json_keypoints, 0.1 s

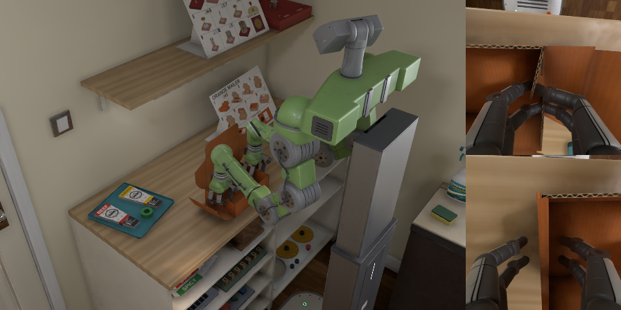R 475 -120 30, 0 0 -100, -6 100 0, 48, tips 19 -32 146, 18 32 146, -18 32 146, -18 -33 147. L 458 122 44, 7 -1 -100, -6 100 -1, 0, tips 18 -8 136, 18 -22 148, -18 -7 140, -18 7 139. Base. Camera -558 1215 1357, 53 -61 -58, -76 -65 0
{"right": {"points": [474.8, -120.1, 150.0, 477.4, -153.6, 29.8, 473.1, -85.5, 30.1], "thumb": [18.7, -32.3, 146.2], "index": [18.4, 31.9, 146.0], "middle": [-18.4, 32.1, 146.2], "ring": [-18.4, -32.5, 146.5]}, "left": {"points": [450.5, 123.4, 163.6, 457.8, 132.4, 43.8, 459.0, 112.5, 44.0], "thumb": [18.1, -8.4, 136.0], "index": [18.4, -21.8, 147.7], "middle": [-18.4, -6.5, 139.8], "ring": [-18.4, 6.9, 139.0]}, "base": [0.0, 0.0, 0.000]}

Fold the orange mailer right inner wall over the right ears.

{"right": {"points": [475.7, -120.1, 153.6, 478.0, -153.9, 33.4, 473.6, -85.4, 33.7], "thumb": [18.7, -32.9, 146.9], "index": [18.4, 33.1, 146.5], "middle": [-18.4, 33.1, 146.6], "ring": [-18.4, -32.5, 146.8]}, "left": {"points": [450.5, 123.2, 153.2, 456.3, 133.6, 33.4, 457.5, 113.6, 33.4], "thumb": [18.4, -21.0, 125.6], "index": [18.4, -3.6, 142.7], "middle": [-18.4, 4.3, 135.7], "ring": [-18.4, -3.2, 135.0]}, "base": [0.0, 0.1, 0.000]}
